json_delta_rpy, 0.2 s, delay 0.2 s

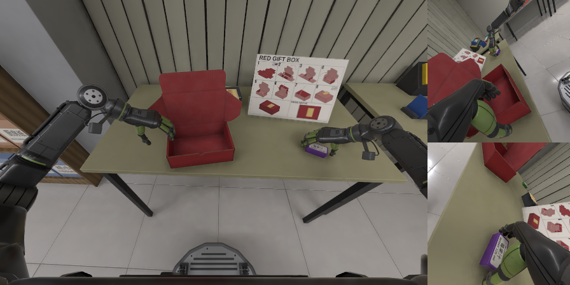R 525 -455 803, 18 -9 -98, 48 88 0, 96, tips 15 -12 123, 21 105 124, 4 106 125, -12 106 122, -28 105 102. L 476 196 918, 3 -14 -99, -17 97 -15, 70, tips 15 -4 125, 21 -89 126, 4 -89 125, -12 -89 122, -28 -91 108. Base. Head 0 49. Camera 100 -1 1332, 66 0 -75, 0 -100 0

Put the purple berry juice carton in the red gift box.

{"right": {"grip": 0.98, "thumb": {"thumb_x": 0.0, "thumb_y": 10.1, "thumb_z": 2.0}, "index": {"index_x": 0.0, "index_y": -3.2, "index_z": 1.1}, "middle": {"middle_x": -0.1, "middle_y": -5.4, "middle_z": 0.2}, "ring": {"ring_x": 0.0, "ring_y": -4.2, "ring_z": 0.1}, "little": {"little_x": -0.3, "little_y": -3.8, "little_z": 1.7}}}
